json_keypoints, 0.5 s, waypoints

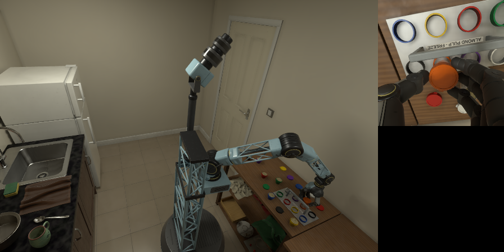R 790 -262 95, 0 1 -100, 9 100 1, 51, tips 0 -33 175, 30 26 178, 0 41 178, -30 24 177. Base. Camera -406 -870 1261, 25 81 -53, 96 -25 7
{"arm": {"points": [789.7, -263.0, 215.5, 786.7, -297.6, 95.3, 792.9, -226.9, 95.7], "thumb": [0.0, -32.9, 175.2], "index": [30.3, 26.5, 177.6], "middle": [0.0, 41.4, 178.0], "ring": [-30.3, 23.9, 176.8]}, "base": [0.0, 0.0, 0.000]}

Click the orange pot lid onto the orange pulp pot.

{"arm": {"points": [789.8, -263.1, 180.3, 787.8, -290.5, 60.2, 792.7, -234.8, 60.4], "thumb": [0.0, -22.6, 172.5], "index": [30.3, 22.0, 176.6], "middle": [0.0, 33.5, 177.0], "ring": [-30.3, 19.6, 175.3]}}
